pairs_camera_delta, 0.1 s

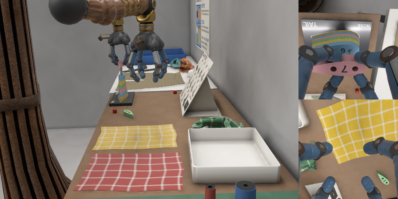R -1 -95 1386, 5 97 25, -47 -20 86, 85, tips 0 -52 179, 51 0 179, 0 52 179, -52 0 179. L -169 -225 2024, 5 94 32, -72 -19 67, 39, tips 0 29 177, 31 2 177, -2 -29 178, -30 -1 177. Base. Camera 522, -4 -97 -26

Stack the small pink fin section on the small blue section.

R: position x=+0 y=+0 z=+0 grip=-1 thumb thumb_x=+0 thumb_y=+0 thumb_z=+0 index index_x=+0 index_y=+0 index_z=+0 middle middle_x=+0 middle_y=+0 middle_z=+0 ring ring_x=+0 ring_y=+1 ring_z=+0 | L: position x=+0 y=+6 z=+1 grip=-15 thumb thumb_x=-1 thumb_y=-12 thumb_z=-6 index index_x=-18 index_y=-13 index_z=-9 middle middle_x=+14 middle_y=+20 middle_z=-11 ring ring_x=+17 ring_y=+12 ring_z=-9
